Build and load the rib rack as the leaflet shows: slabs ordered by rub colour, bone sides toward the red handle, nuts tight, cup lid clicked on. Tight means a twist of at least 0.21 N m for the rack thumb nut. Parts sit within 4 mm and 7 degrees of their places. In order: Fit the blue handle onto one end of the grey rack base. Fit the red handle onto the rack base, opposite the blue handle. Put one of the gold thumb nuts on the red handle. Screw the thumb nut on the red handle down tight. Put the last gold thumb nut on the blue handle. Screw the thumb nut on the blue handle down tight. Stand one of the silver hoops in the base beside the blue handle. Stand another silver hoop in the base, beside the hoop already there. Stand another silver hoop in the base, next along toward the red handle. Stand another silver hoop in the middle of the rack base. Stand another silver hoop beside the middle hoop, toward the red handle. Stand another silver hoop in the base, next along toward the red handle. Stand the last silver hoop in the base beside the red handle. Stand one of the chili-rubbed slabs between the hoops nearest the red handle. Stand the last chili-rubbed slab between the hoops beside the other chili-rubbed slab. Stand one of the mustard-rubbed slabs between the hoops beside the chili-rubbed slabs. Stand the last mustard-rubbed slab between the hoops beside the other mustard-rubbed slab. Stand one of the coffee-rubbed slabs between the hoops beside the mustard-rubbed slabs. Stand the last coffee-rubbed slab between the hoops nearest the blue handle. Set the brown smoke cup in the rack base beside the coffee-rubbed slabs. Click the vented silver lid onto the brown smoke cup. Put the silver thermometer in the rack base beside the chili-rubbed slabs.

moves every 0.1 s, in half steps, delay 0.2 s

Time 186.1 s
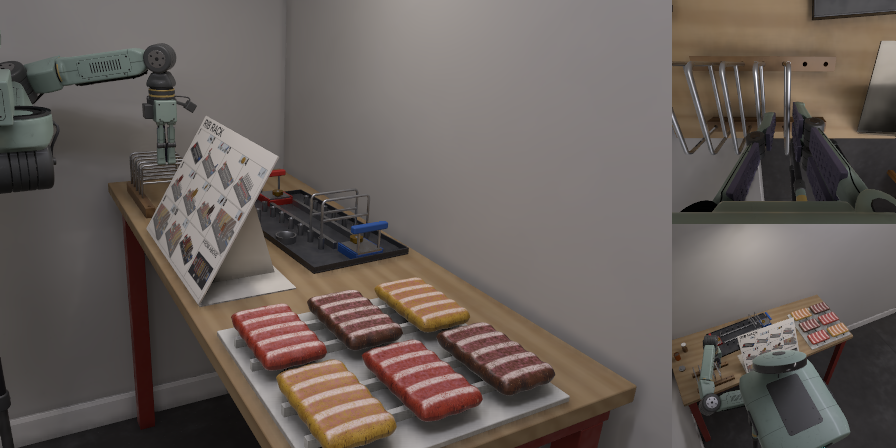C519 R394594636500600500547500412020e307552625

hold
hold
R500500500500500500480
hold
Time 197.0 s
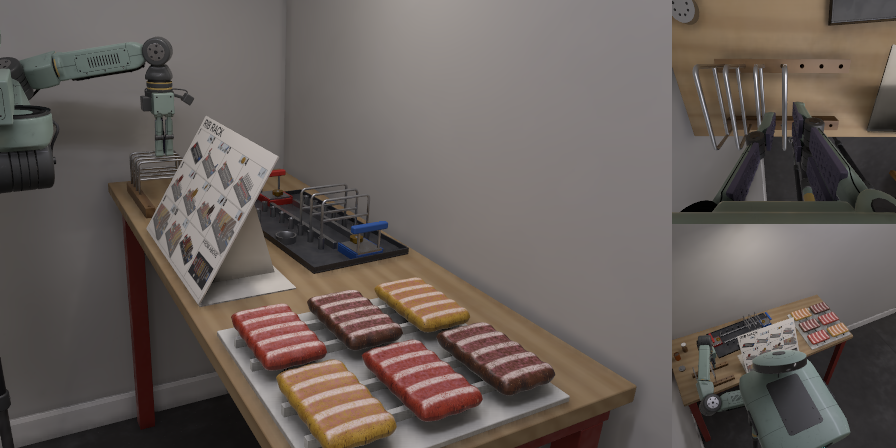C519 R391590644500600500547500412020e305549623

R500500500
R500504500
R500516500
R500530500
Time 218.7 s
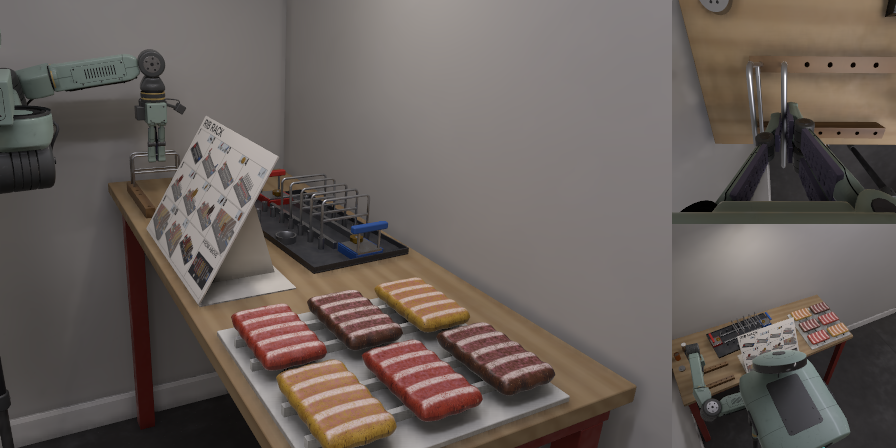C519 R382598660500600500547500412004e301555623

R502444499
R508422494
R518414486
R538422470500498500500
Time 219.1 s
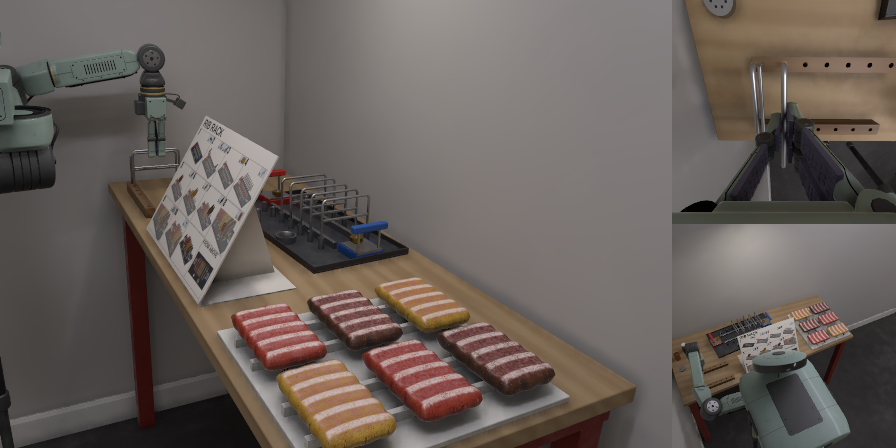C519 R383589659500600500547500412004e303550622

R561444453
R576468442501498502500e552474513
R583488438500498500500e558494522
R585502438
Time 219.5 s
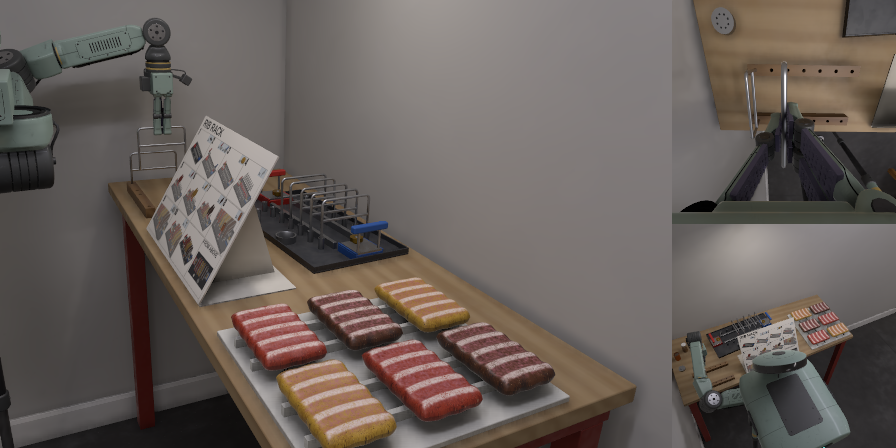C519 R392576652500600500548500412004e312542624

R587508439498498500500
R588510443500498500500e573500520
R593512447e582504520
R595512455500498498500
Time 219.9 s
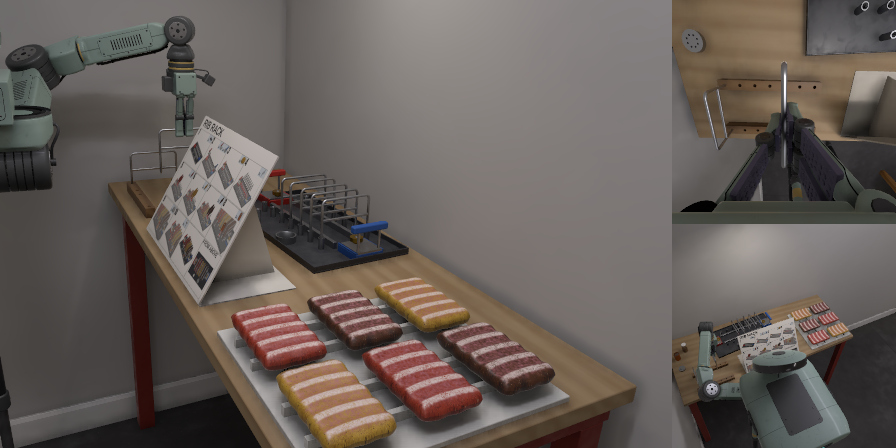C519 R413577637499600500549500413004e327541628

R598510462
R600510471500498498500
R605512476
R604512486500498498500
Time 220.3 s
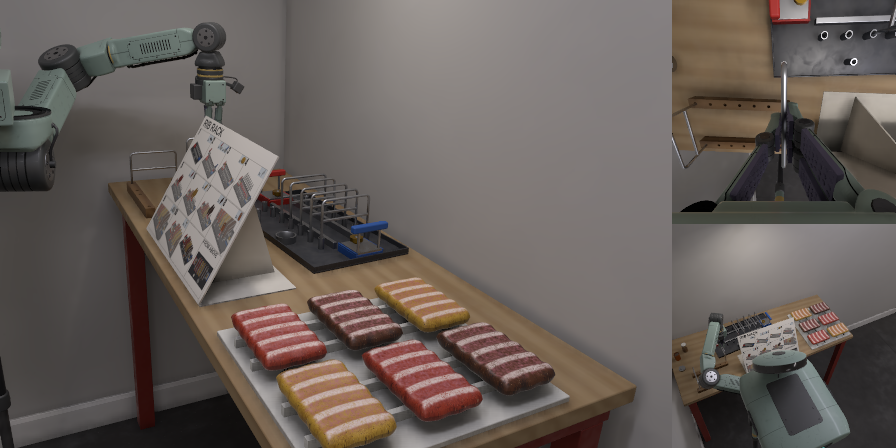C519 R431579629499600500550500414004e346540630

R605512493500498498500
R606512497500498498500
R607512499500498498500
R609512502
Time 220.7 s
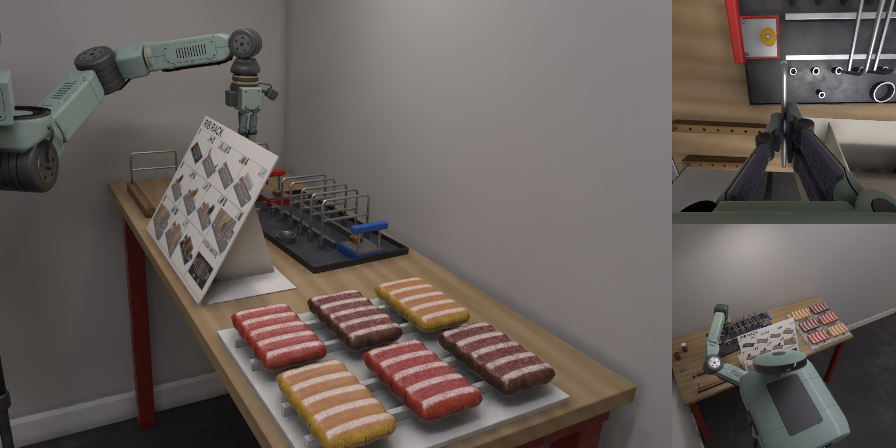C519 R453582626499600499551500414004e368541627

R602514502502498499500
R580526503
R550534504
R523526506
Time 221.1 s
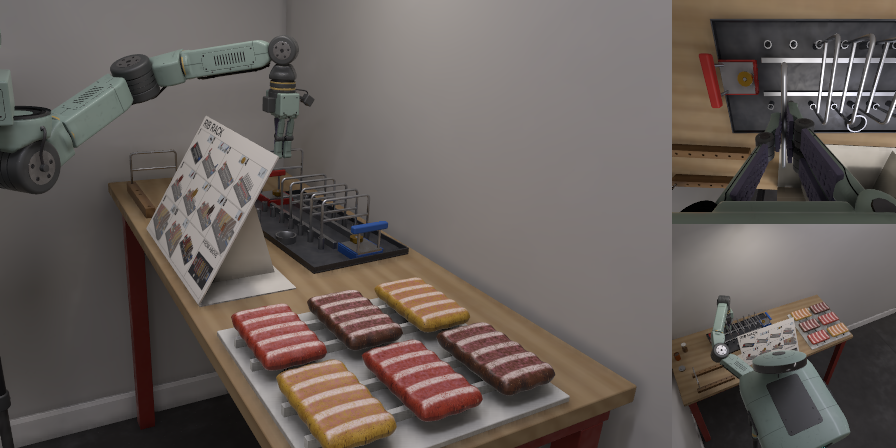C519 R475585626499600499553500415004e389544620

R505510503
hold
hold
hold
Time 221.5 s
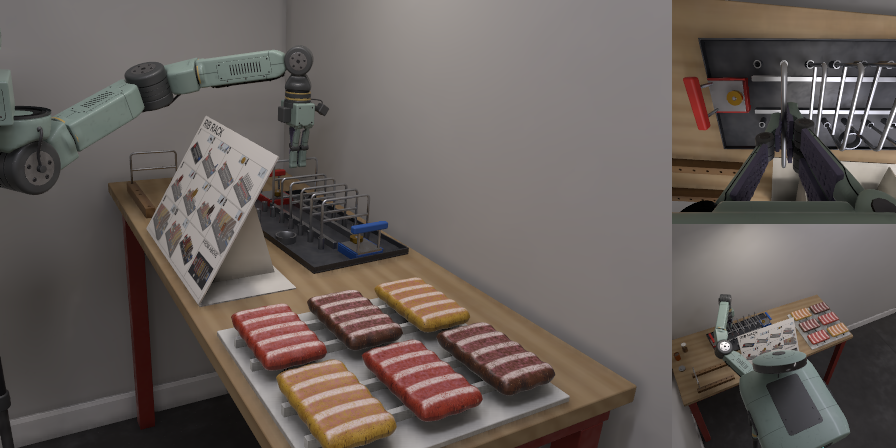C519 R480589627500600500553500415004e391546619

hold
R500502500
R500506500
R500510500
R500512500
